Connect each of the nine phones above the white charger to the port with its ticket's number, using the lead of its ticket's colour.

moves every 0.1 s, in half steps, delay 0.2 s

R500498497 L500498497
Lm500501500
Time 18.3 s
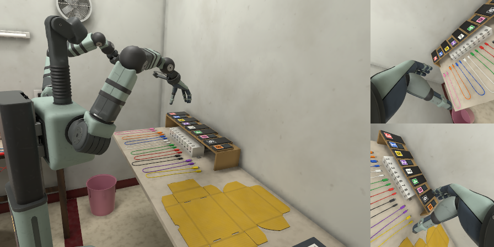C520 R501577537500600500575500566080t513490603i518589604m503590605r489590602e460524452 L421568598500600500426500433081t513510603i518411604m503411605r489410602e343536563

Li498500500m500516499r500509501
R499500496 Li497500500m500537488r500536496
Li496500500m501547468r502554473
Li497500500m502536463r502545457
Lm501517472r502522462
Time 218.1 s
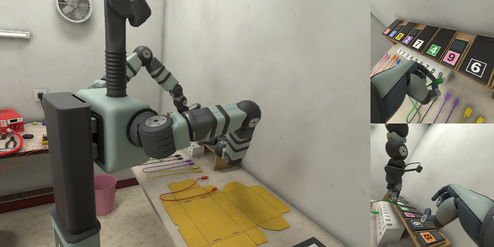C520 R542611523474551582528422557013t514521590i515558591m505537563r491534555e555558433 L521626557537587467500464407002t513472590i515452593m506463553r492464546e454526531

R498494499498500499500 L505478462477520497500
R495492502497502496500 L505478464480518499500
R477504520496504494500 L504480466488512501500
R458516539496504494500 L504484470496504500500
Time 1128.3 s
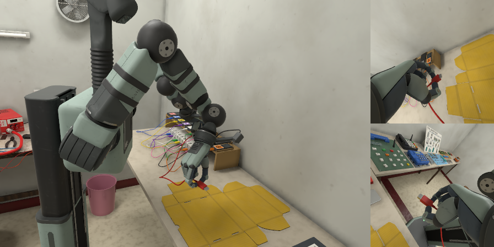C520 R518597391515598486430500429005t515526591i516550592m505538554r492536547e485507393 L523597473511599494446501416001t514471590i520453592m505462552r491464547e474501486

B496534564
Lt503491497i498510493 B496537570
B496538573
B495539575
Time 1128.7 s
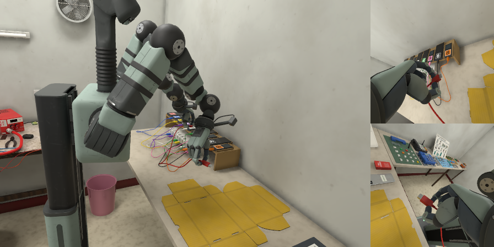C520 R522597418517598488441500419005t515526591i516550592m505538554r492536547e489507417 L514598500512599495460500408001t514471590i520453592m505462552r491464547e463501506

B495539574
B495537571
B496534566
B497530559
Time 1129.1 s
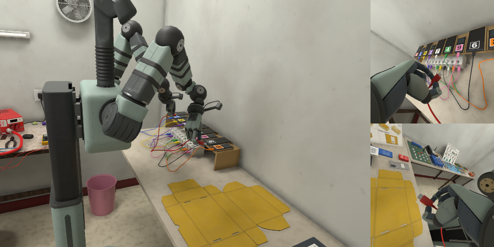C520 R520597462519598492464500407005t515526591i516550592m505538554r492536547e489507448 L491597539512599498485500401002t516472591i516453592m505462552r491464547e443501529

B498526550
B498521539
B499514527
B499508515
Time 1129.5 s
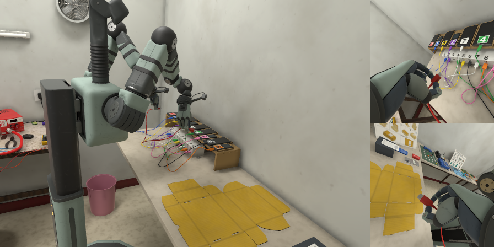C520 R512597490520598496480500402005t515526591i516550592m505538554r492536547e484507472 L470597561513599500502500400002t516472591i516453592m505462552r491464547e423501544

B500503507
B503504511
L502498496 B507510523
B511517536
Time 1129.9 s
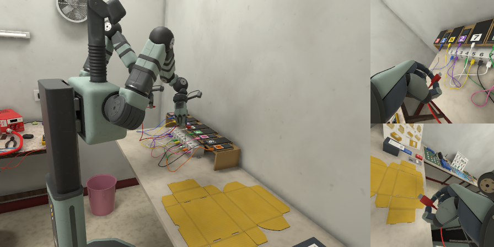C520 R509597496521598497485500401005t515526591i516550592m505538554r492536547e481507480 L464597566513599501506500400002t516472591i516453592m505462552r491464547e417501548

B514522547
B516526557
B517530565
R497498493 B519533570
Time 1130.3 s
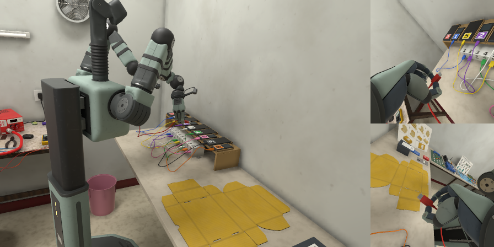C520 R506597518521598499497500400005t515526591i516550592m505538554r492536547e480507495 L453597581512599503518500402002t516472591i516453592m505462552r491464547e409502556

B520534573
B520534575
B519534574
B519533570
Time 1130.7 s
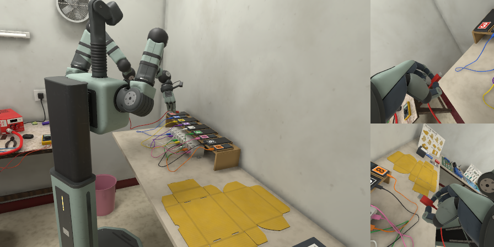C520 R492597554520598504518500402005t515526591i516550592m505538554r492536547e472507525 L427597604511599505539501408002t516472591i516453592m505462552r491464547e390501570

B518530564
B515526556
B512521546
B510516535
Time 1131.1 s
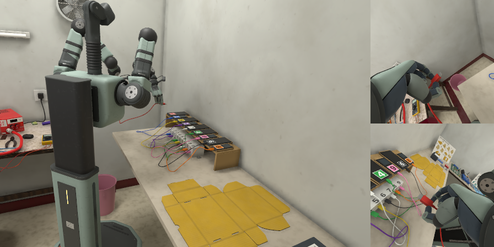C520 R472597586519598508539500408005t515526591i516550592m505538554r492536547e458507554 L397597621510599507557500418002t516472591i516453592m505462552r491464547e368501580

B507510523
B503504511
hold
hold
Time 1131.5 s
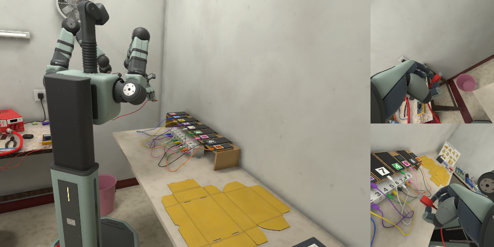C520 R461597598519598510547500412005t515526591i516550592m505538554r492536547e448507567 L383597626510599508565500424002t516472591i516453592m505462552r491464547e356501583

hold
hold
hold
hold
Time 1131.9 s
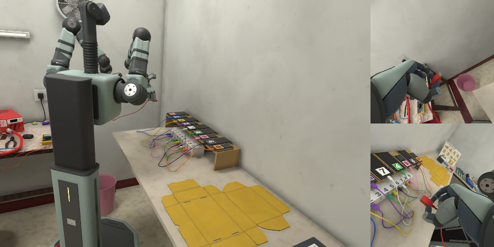C520 R461597597518598510547500412005t515526591i516550592m505538554r492536547e448507568 L384597626509599509565501424002t516472591i516453592m505462552r491464547e356501583

hold
hold
hold
R503508501 L510506494500508500500e503508517
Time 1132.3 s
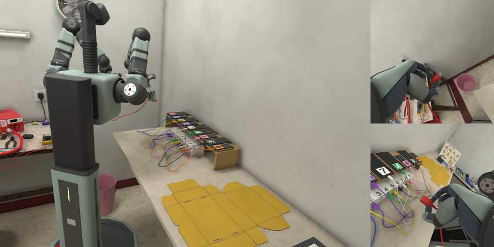C520 R461597598518598510547500412005t515526591i516550592m505538554r492536547e448507568 L383597626509599508565500424002t516472591i516453592m505462552r491464547e356501584

R507518505 L523514491500516500500e505514529
R513528511501500497500 L535522489500522500500e518516527
R519536512 L545526486500528500500
R522544515502502496500 L550528483500530500500
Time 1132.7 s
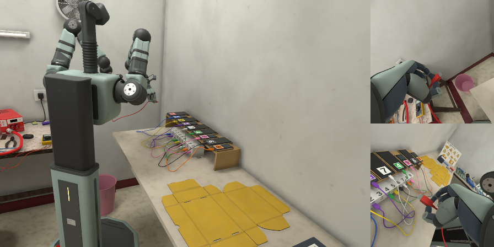C520 R462599598518598510547500412005t515526591i516550592m505538554r492536547e449508570 L386599625510599508560500420002t516472591i516453592m505462552r491464547e356503586

R525550515 L552530482500532500500
R527556519502502496500 L553530483499532498500
R529560522502502496500 L551530484499532498500
R529562522502500496500 L548530484500532500500t501490495i501509494
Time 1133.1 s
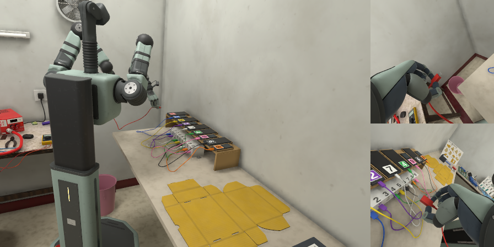C520 R467610603521597511546500411005t515526591i516550592m505538554r492536547e451514577 L398606622511599505538501408002t516472591i516453592m505462552r491464547e364506589

R527562519504500495500 L545528486500530500500
R525562515504500495500 L540524486499526498500
R522564515502502496500 L532518488500520500500
R521564513502502496500 L517508493500510500500
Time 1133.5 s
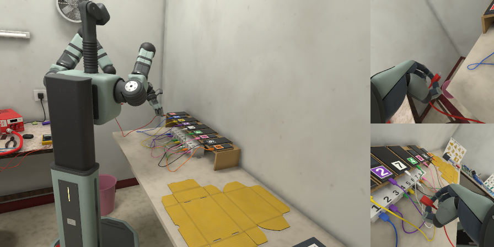C520 R474624608524596512545500411005t515526591i516550592m505538554r492536547e453524586 L409613619512599502516500401002t516472590i516452592m505462552r491464547e371510591

R520566511
R521566509
R521564504 L496500498
R519560496
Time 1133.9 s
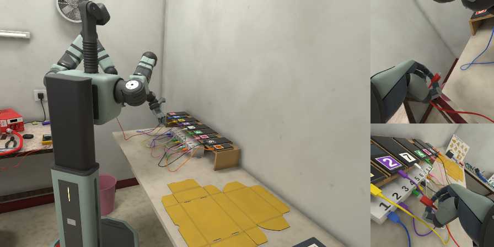C520 R479637611526596513544500410005t515526591i516550592m505538554r492536547e455536594 L412614618512599501509500400002t516472590i516452592m505462552r491464547e374512592

R517554490
R515544486
R514536485
R512530484
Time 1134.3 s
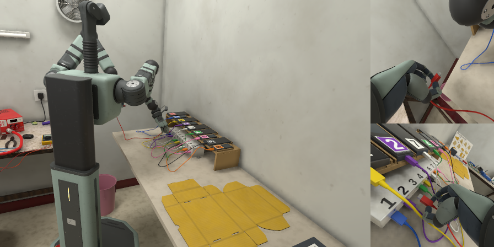C520 R484652611526596513544500410005t515526591i516550592m505538554r492536547e457547598 L412615618512599501509500400002t516472590i516452592m505462552r491464547e374512592

R509522488
R508512491 L499498498
R505506493
R501502495
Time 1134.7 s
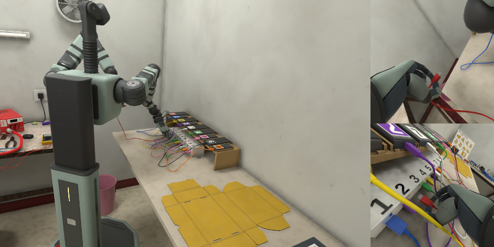C520 R486659608526596513544500410005t515526591i516550592m505538554r492536547e460553599 L412615618512599501509500400002t516472590i516452592m505462552r491464547e374512592

hold
hold
R504500495498500501500
R510502494497500502500
R510500497
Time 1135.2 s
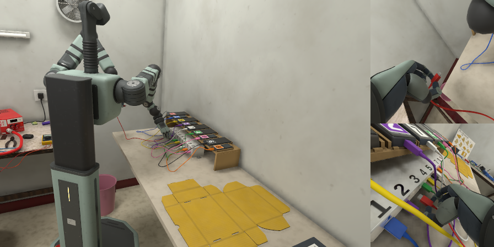C520 R487659608526596513544500410005t515526591i516550592m505538554r492536547e461553599 L412615618512599501509500400002t516472590i516452592m505462552r491464547e374512592

R504498500
R501498502
hold
hold
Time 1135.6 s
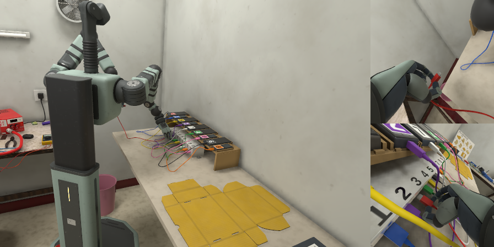C520 R489660607525596512544499410005t515526591i516550592m505538554r492536547e462554599 L412615618512599501509500400002t516472590i516452592m505462552r491464547e374512592

hold
R499498498500498500500
R500496500
R501496502500498500500 Lt500491496
hold
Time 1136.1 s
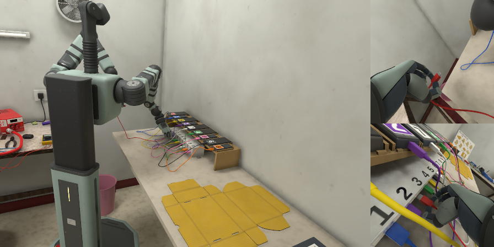C520 R489660607525596512545499411005t515526591i516550592m505538554r492536547e462554599 L412615618512599501509500400002t516472590i516452592m505462552r491464547e374512592

R500498500
hold
hold
hold
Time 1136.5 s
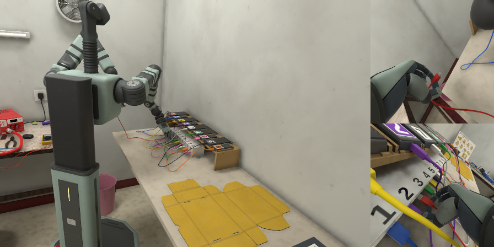C520 R490659608525596512546499411005t515526591i516550592m505538554r492536547e461554599 L412615618512599501509500400002t515472590i516452592m505462552r491464547e374512592

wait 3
R501498497
hold
R502498499
R503498501
hold
R503498501t500505498
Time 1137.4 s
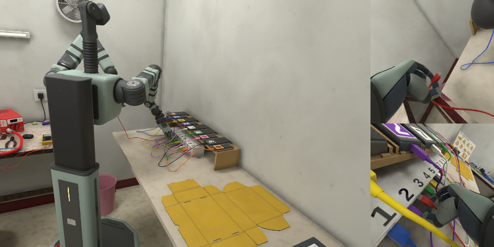C520 R490659608525596512546499411005t515526591i516550592m505538554r492536547e462554599 L412615618512599501509500400002t515472590i516452592m505462552r491464547e374512592

Rt500506497i501493497
R499498498t500508497i501492496m500500499
hold
Rt501508497
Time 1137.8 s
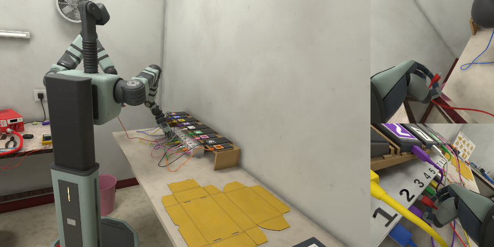C520 R490659608525596512546499411005t515527590i516550592m505538554r492536547e462554599 L412615618512599501509500400002t515472590i516452592m505462552r491464547e374512592

hold
hold
hold
Rt501506497i501493497
R498500497500502500500t501504498i501495498
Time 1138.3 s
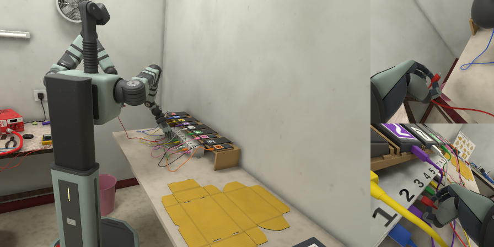C520 R490659608525596512546499411004t514527590i515550592m505538553r492536547e462554599 L412615618512599501509500400002t515472590i516452592m505462552r491464547e374512592

R498500497498504504500
R498500497496506505500
R499498498498504504500m500500501
hold
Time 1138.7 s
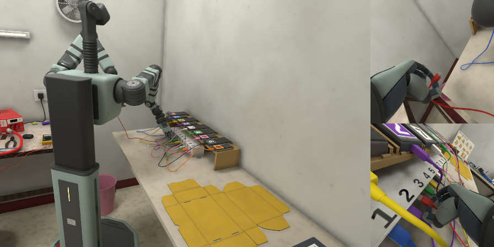C520 R490659608524597510544499410005t515526590i515550592m505538553r492536547e462554599 L412615618512599501509500400002t515472590i516452592m505462552r491464547e374512592

hold
hold
hold
R499500498
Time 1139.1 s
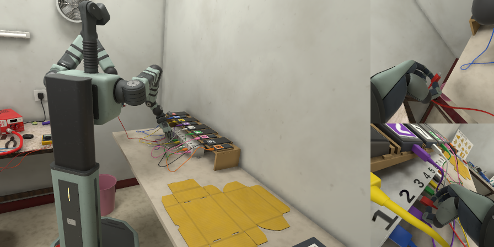C520 R490659608523597509543499410005t515526590i515550592m505538553r492536547e463554598 L412615618512599501509500400002t515472590i516452592m505462552r491464547e374512592

hold
R501500497
R502500499
hold
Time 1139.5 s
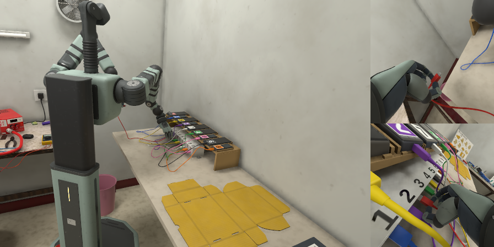C520 R490659608523597509543499410005t515526590i515550592m505538554r492536547e463554599 L412615618512599501509500400002t515472590i516452592m505462552r491464547e374512592

R503498501
hold
R503500501t501505498i501494497
Rt501506498i501493497
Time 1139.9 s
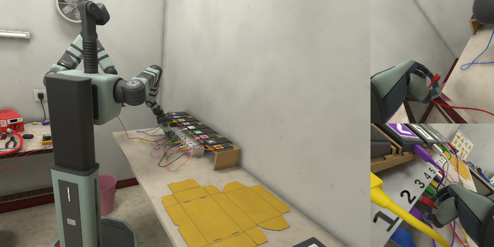C520 R491659608523597509543499410005t515526590i515550592m505538554r492536547e463554599 L412615618512599501509500400002t515472590i516452592m505462552r491464547e374512592

R499498498t501508497i501492496m500500499
hold
hold
hold
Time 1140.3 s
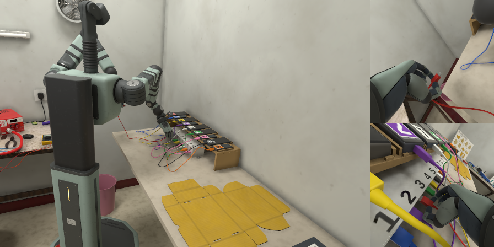C520 R491659608523597509543499410005t514526590i515550592m505538553r492536547e463554599 L412615618512599501509500400002t515472590i516452592m505462552r491464547e374512592

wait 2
R499500498t501505499i501495498r499501499
hold
R500498500
R501498502m500500501r500500501
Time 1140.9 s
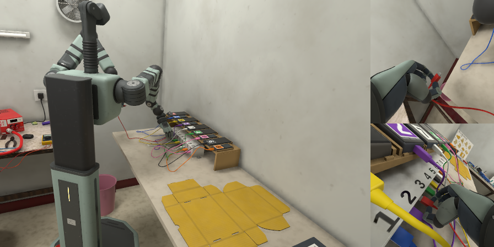C520 R491659608523597509543499410005t514526590i515550592m505538553r492536547e463554599 L412615618512599501509500400002t515472590i516452592m505462552r491464547e374512592

R503498501i501494497
R503498501t501506497
R505498501t501508497i501492496
Rt501509496m500500499r500500499 Lt500491496i502510493
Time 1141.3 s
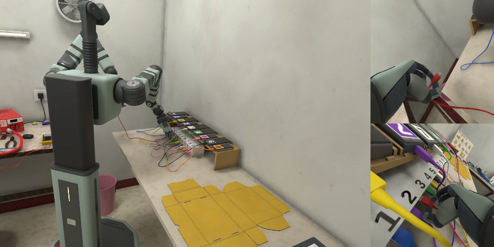C520 R491659608523597509543499410005t514526591i515550592m505538553r491536547e463554599 L412615618512599501509500400002t515472590i516452592m505462552r491464547e374512592

Ri502490495
Rt502510496
Ri502489494
hold
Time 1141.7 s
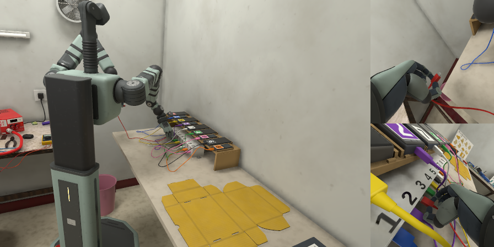C520 R491659608523597509543499410004t514527590i515550592m505538553r491536547e463554598 L412615618512599501509500400002t515472590i515452592m505462552r491464547e374512592

hold
R503500501
R503500501500502500500
R504500502500504500500
R504500502502504499500
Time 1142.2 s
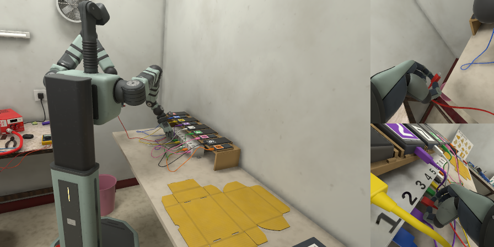C520 R491659608523597509543499410004t514527590i515550592m505538553r491536547e463554599 L412615618512599501509500400002t515472590i515452592m505462552r491464547e374512592

R504502502502504499500
hold
hold
R503500501502498503500
